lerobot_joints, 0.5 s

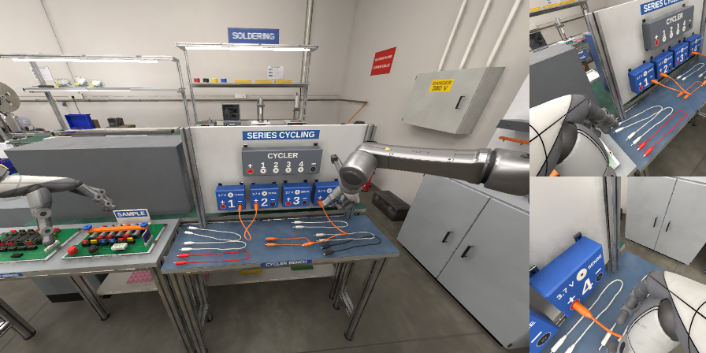R joints 90 74 -86 96 -102 70 -48, 680 -297 943, 34 45 -83, 26 -89 -38, 10, tips 17 32 122, 18 70 123, 6 47 79, -11 44 71. L joints 33 109 -19 118 125 -53 13, 513 400 1059, -12 -32 -94, -94 34 1, 104, tips 9 10 133, 25 -112 135, 6 -113 135, -11 -113 131. Torso joints 610. Base. Camera 146 -7 1340, 90 -7 -44, -8 -100 0
{"right_j1.pos": 89.8, "right_j2.pos": 73.7, "right_j3.pos": -86.2, "right_j4.pos": 95.9, "right_j5.pos": -102.1, "right_j6.pos": 70.4, "right_j7.pos": -47.9, "right_grip.pos": 10, "right_thumb_x.pos": 16.6, "right_thumb_y.pos": 32.1, "right_thumb_z.pos": 122.1, "right_index_x.pos": 18.4, "right_index_y.pos": 69.8, "right_index_z.pos": 123.3, "right_middle_x.pos": 6.4, "right_middle_y.pos": 46.7, "right_middle_z.pos": 79.3, "right_ring_x.pos": -10.7, "right_ring_y.pos": 43.7, "right_ring_z.pos": 70.7, "left_j1.pos": 32.7, "left_j2.pos": 109.5, "left_j3.pos": -19.2, "left_j4.pos": 118.0, "left_j5.pos": 125.4, "left_j6.pos": -53.0, "left_j7.pos": 12.6, "left_grip.pos": 100, "left_thumb_x.pos": 8.8, "left_thumb_y.pos": 10.0, "left_thumb_z.pos": 133.1, "left_index_x.pos": 24.9, "left_index_y.pos": -112.4, "left_index_z.pos": 134.9, "left_middle_x.pos": 6.5, "left_middle_y.pos": -112.6, "left_middle_z.pos": 135.3, "left_ring_x.pos": -11.3, "left_ring_y.pos": -113.3, "left_ring_z.pos": 131.3, "t1.pos": 610.2, "forward.pos": 0.0, "left.pos": 0.0, "turn_left.pos": 0.0}

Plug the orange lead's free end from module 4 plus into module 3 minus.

{"right_j1.pos": 89.2, "right_j2.pos": 77.0, "right_j3.pos": -87.0, "right_j4.pos": 107.9, "right_j5.pos": -111.3, "right_j6.pos": 65.7, "right_j7.pos": -55.5, "right_grip.pos": 10, "right_thumb_x.pos": 16.9, "right_thumb_y.pos": 31.8, "right_thumb_z.pos": 122.2, "right_index_x.pos": 18.3, "right_index_y.pos": 69.3, "right_index_z.pos": 123.2, "right_middle_x.pos": 6.4, "right_middle_y.pos": 46.8, "right_middle_z.pos": 79.8, "right_ring_x.pos": -10.6, "right_ring_y.pos": 43.8, "right_ring_z.pos": 70.9, "left_j1.pos": 32.7, "left_j2.pos": 109.4, "left_j3.pos": -19.2, "left_j4.pos": 118.0, "left_j5.pos": 125.4, "left_j6.pos": -53.1, "left_j7.pos": 12.7, "left_grip.pos": 100, "left_thumb_x.pos": 8.8, "left_thumb_y.pos": 10.0, "left_thumb_z.pos": 133.1, "left_index_x.pos": 24.9, "left_index_y.pos": -112.4, "left_index_z.pos": 134.9, "left_middle_x.pos": 6.5, "left_middle_y.pos": -112.6, "left_middle_z.pos": 135.3, "left_ring_x.pos": -11.3, "left_ring_y.pos": -113.3, "left_ring_z.pos": 131.3, "t1.pos": 610.1, "forward.pos": 0.2, "left.pos": 0.0, "turn_left.pos": 0.0}
